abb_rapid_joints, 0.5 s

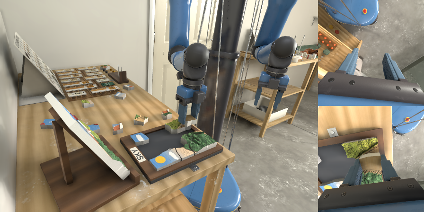R joints -28 11 98 0 -110 -29, 447 -20 69, -1 -1 -100, -84 55 0, 45. L joints 8 -34 143 0 -108 -9, 219 236 91, 0 0 -100, 1 100 0, 60. Torso joints 766. Base. Camera 1062 122 416, -83 -35 -44, -41 91 5
T_ROB_R: MoveAbsJ [-28.1,11.0,98.4,-0.2,-110.0,-28.7], vmax, fine, tool0;
T_ROB_R: g_MoveTo 45.3;
T_ROB_L: MoveAbsJ [8.3,-34.1,142.6,0.1,-108.5,-8.6], vmax, fine, tool0;
T_ROB_L: g_MoveTo 59.8;
Set_torso [766.3];
Set_base [0.0,0.0,0.0];

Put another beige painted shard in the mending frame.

T_ROB_R: MoveAbsJ [-29.0,13.5,94.9,0.2,-108.5,-27.4], vmax, fine, tool0;
T_ROB_R: g_MoveTo 35.5;
T_ROB_L: MoveAbsJ [8.5,-34.0,142.5,0.1,-108.6,-8.8], vmax, fine, tool0;
